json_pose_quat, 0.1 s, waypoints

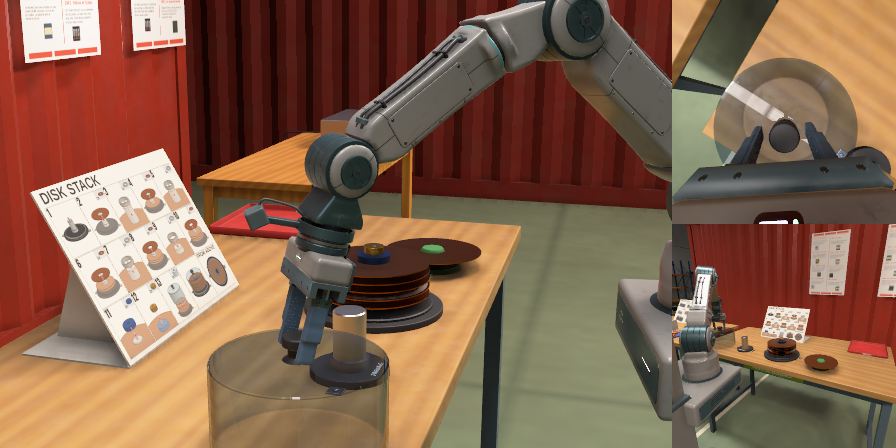R 625 327 137, 23 12 -97, 46 -89 0, 60. Base. Camera 443 1352 547, 13 -96 -24, -99 -13 0
{"arm": {"position": [0.625, 0.327, 0.137], "rotation": [0.030, -0.963, -0.236, -0.128], "gripper": 0.060}, "base": [0.000, 0.000, 0.000]}

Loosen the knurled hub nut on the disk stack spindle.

{"arm": {"position": [0.616, 0.325, 0.157], "rotation": [0.030, -0.964, -0.232, -0.127]}}
